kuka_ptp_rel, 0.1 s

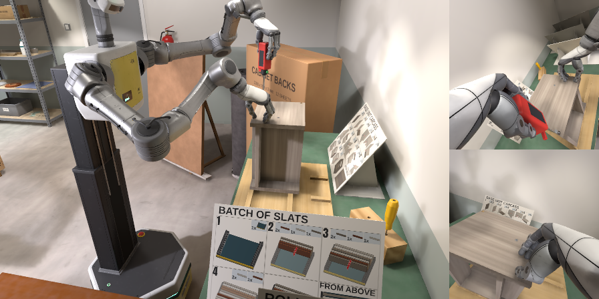R joints 59 43 -46 115 45 -81 80, 683 -70 1076, 3 35 -93, 100 -3 3, 24, tips 15 31 134, 24 70 136, 7 71 135, -11 71 131. L joints 77 51 -34 103 77 -89 28, 684 153 1254, 3 -2 -100, -82 57 -4, 35, tips 12 -12 136, 26 -63 136, 8 -65 139, -12 -51 130. Torso joints 860. Base. Camera 807 -1200 1509, -20 87 -45, 98 21 -3

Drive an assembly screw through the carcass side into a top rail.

R: GRIP(23.7)
R: SET_ring({ring_x -1.0, ring_y -0.3, ring_z 0.4})
L: PTP_REL {A1 0.21, A2 -0.12, A3 -0.02, A4 0.23, A5 0.03, A6 -0.19, A7 0.41}
L: GRIP(20.6)
